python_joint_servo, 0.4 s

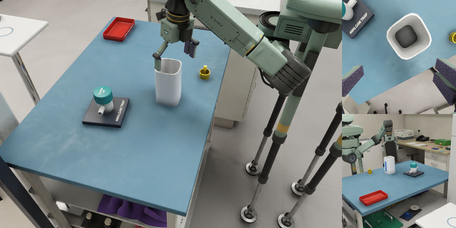R joints -106 108 55 100 65 115 21, 490 330 204, 7 2 -100, -45 -89 -5, 120. Torso joints 618. Base. Camera 211 1012 748, 27 -63 -73, -92 -39 0
arm.servo_j([-1.845, 1.892, 0.966, 1.741, 1.128, 2.003, 0.359])
arm.gripper.move(0.120)
torso.move(0.618)
base.move(0.000, 0.000, 0.000)

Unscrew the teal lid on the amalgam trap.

arm.servo_j([-1.848, 1.891, 0.963, 1.742, 1.128, 2.004, 0.361])
base.move(0.025, -0.028, 0.001)
